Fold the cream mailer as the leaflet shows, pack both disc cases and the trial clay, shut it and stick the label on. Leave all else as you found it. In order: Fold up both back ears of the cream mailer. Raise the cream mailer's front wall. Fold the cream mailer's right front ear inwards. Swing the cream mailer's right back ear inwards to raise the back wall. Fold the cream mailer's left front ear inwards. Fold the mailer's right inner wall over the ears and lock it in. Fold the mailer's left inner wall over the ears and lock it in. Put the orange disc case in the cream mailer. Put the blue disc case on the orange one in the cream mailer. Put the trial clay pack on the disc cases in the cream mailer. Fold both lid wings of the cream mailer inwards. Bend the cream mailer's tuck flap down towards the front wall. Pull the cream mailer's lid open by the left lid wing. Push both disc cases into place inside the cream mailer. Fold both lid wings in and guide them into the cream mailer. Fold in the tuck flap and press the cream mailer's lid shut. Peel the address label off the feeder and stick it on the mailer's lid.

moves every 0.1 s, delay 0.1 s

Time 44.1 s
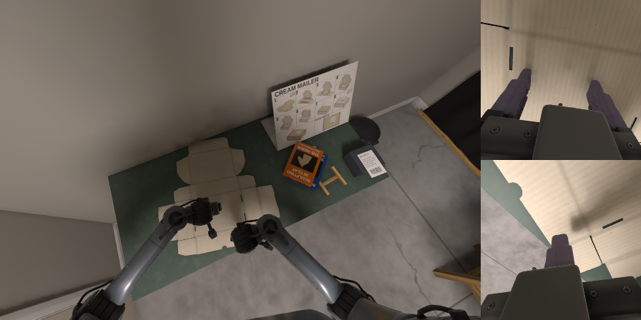C568 R502713249500600502507498600000e571652207 L465718280496598520598500519079e412647205 E492568

R494509478499485499500 L500500500
R495507482499489500500
R497504490499494500500
R499501497499498500500
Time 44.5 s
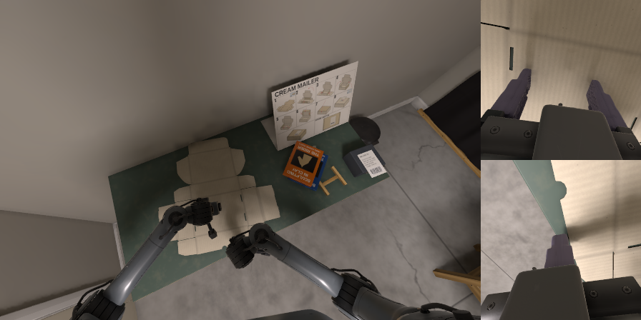C568 R499717240500600501484499599000e575652214 L465718280496598520598500519079e412647205 E492568

hold
hold
R500492502501502500500 L497489499500500501460
R501486505501504501500 L491477499500499501460
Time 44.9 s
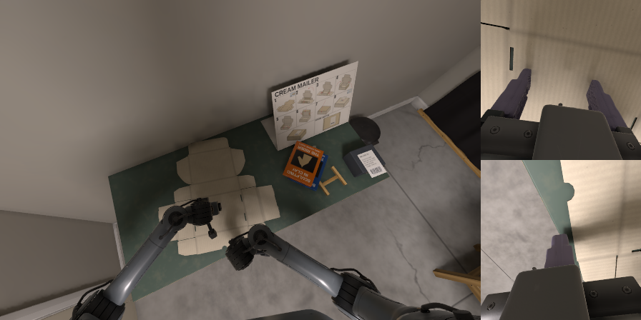C568 R499718239500600500482500598000e574652213 L465718280496598520598500519079e412647205 E492568

R502486509502508503500e507498489 L480471498500498502460
R503489515505512504500e519498507 L468470500500498503500
R504491520507515505500e527497525 L458478505499498503460
R503492523507515507500e533493539 L451491508498499503460
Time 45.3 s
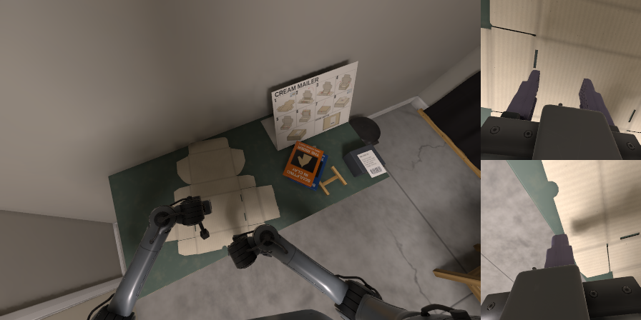C568 R500712244496600506497494600000e580651213 L454705280493598521598502521043e427651193 E492568

R503492525507515509500e536487547 L451504514498500501460
R503492526507515510500e536483549 L453514518497500499500
R504493527506515510500 L457521520497501498500
R505494528505515509500 L461525521498501497500
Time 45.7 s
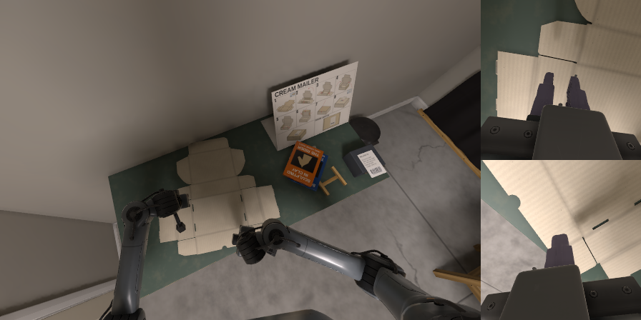C568 R501708255486597519521484596000e595645233 L434708286493598517598503521007e423650199 E492568

R505495529503516509500 L465523518498501497500
R506497530501516509500 L474518514
R509500530500517507500 L487511508499500499500
R509501530498517506500
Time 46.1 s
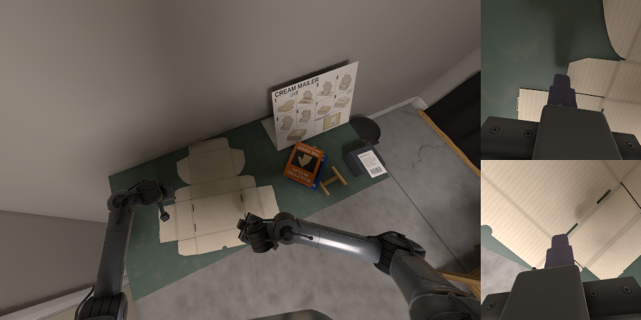C568 R504706268479594527546485587000e602640238 L420717294497599514598500519000e414647206 E492568

R510503531497517505500
R511505531496518503500e493506492
R510505531496518502500
R510506531495518501500
